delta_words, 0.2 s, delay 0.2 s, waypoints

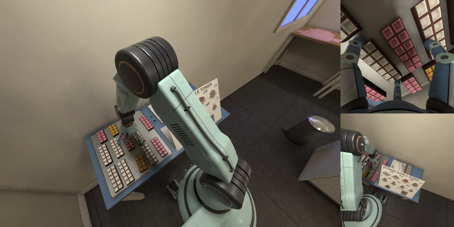R -252 670 310, -14 98 -11, -90 -9 42, 142, tips 0 -83 146, 63 36 147, -71 42 146. Base. Camera 700, 0 80 60, 100 0 0

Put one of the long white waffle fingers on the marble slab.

R up 12 ccw 1 close 3t500501501i501501500m502497501 B499500500
